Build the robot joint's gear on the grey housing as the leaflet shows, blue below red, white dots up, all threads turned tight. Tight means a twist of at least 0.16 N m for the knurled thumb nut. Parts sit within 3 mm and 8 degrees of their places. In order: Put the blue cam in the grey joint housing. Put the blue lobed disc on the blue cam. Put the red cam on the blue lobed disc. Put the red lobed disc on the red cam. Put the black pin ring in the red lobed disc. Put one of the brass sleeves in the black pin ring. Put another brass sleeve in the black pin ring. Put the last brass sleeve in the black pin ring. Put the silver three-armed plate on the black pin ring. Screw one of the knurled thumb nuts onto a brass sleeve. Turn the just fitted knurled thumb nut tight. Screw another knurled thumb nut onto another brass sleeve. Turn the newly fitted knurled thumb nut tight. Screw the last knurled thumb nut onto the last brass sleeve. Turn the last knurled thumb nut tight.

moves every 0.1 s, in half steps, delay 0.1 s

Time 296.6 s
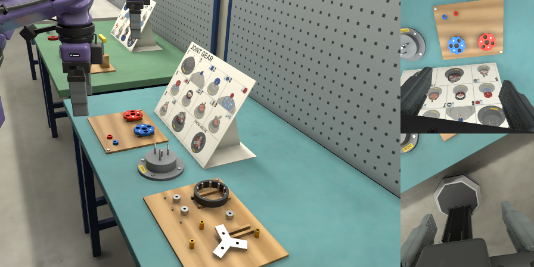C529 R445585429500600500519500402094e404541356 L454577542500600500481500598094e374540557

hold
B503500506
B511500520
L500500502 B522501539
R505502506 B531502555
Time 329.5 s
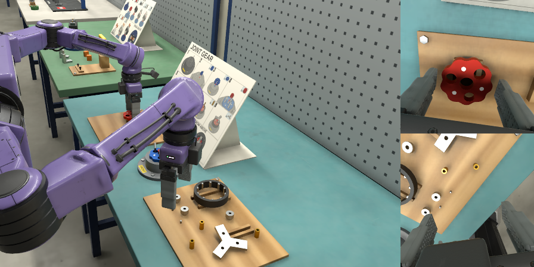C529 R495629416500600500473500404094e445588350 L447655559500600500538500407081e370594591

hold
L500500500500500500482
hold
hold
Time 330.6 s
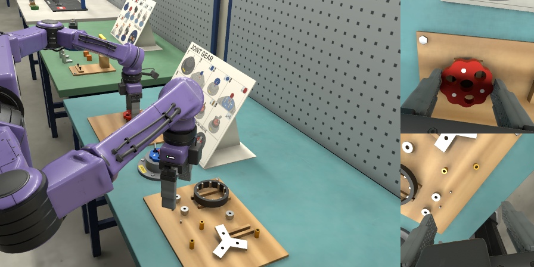C529 R495629416500600500473500404094e445588350 L447655559500600500538500408069e370594591

L510398475500474500500
L522406448500466500500
L539432415500464500500
L549460390500464500500e587462461
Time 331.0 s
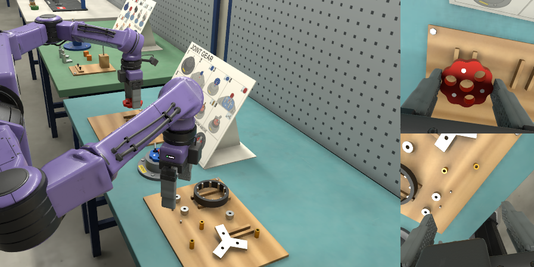C529 R495629416500600500473500404094e445587350 L448641557500600500548500412069e371588590

L556482374500464500500e600470450
L559492366500464500500e603476442
L559496364500464500500e604474432
L559498362500464500500e600474424
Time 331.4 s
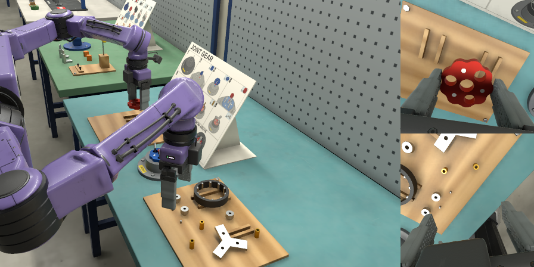C529 R495629416500600500472500404094e445588350 L456637540500600500564501423069e385583584

L559498362500464498500e597476416
L559498362500464498500e592480409
L559498362498464498500e588482401
L559498362498464498500e583482392
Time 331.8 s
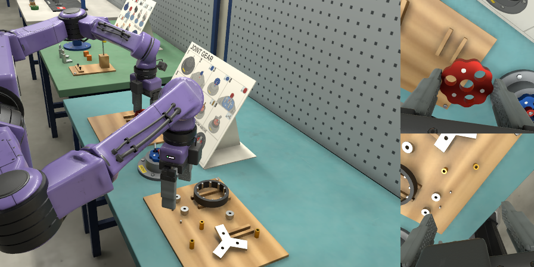C529 R495629416500600500472500404094e445588350 L464637522499600501575501434069e400579572

L559498364498466498500e577488386
L557500368500466498500e568492383
L552506384500470498500
L542514403498474498500
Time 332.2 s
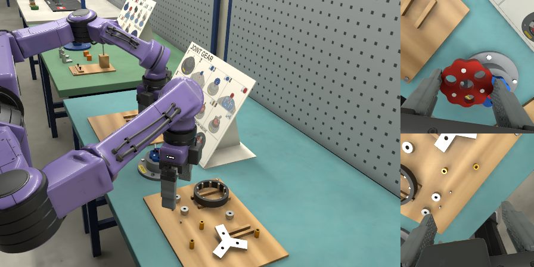C529 R495629416500600500473500404094e445588350 L474636499499600501587501451069e412577555

L527528436
L515540465
L507540487
L502532496
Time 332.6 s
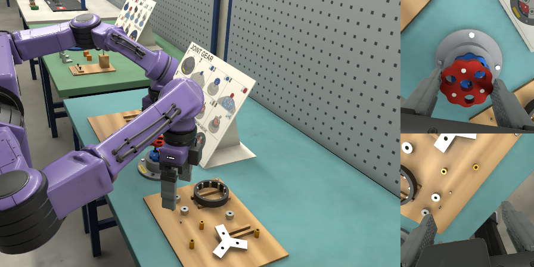C529 R495629415500600500473500404094e445588350 L479640487500600500592500461069e418578544

L500518500500500500500
hold
hold
L500500500
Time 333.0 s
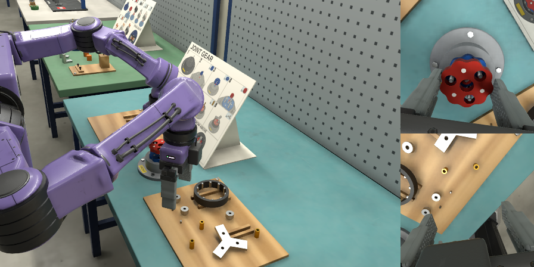C529 R495629416500600500473500404094e445588350 L480644487500600500592500461069e418580543

hold
hold
L498504500504500498500
L498506498508500497500
L498510498
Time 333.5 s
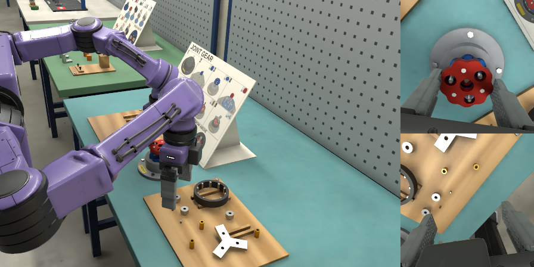C529 R495629416500600500472500404094e445588350 L480644487500600501592500461069e418580543

L498510498506500496500
L500506500
L500504504
L502502506
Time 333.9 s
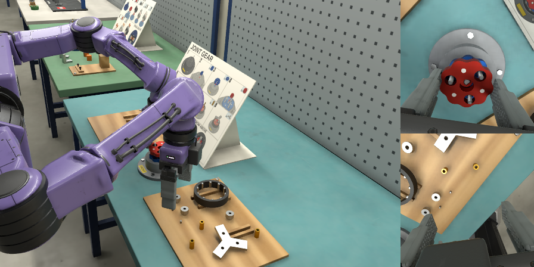C529 R495629415500600500472500404094e445588350 L480646486502600504592500461069e419579542

L501502508e502510504
L502504506498500502500
L502506504496500502500
L500506502494500502500
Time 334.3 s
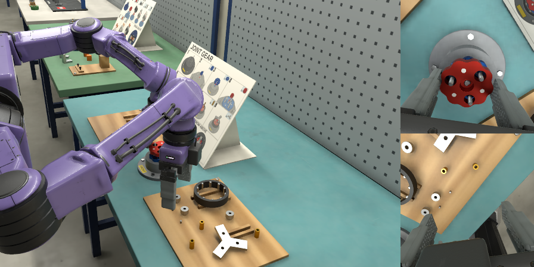C529 R495629415500600500472500404094e445588350 L480646487501600504592500461069e419580542

L500504500494500502500
hold
hold
hold
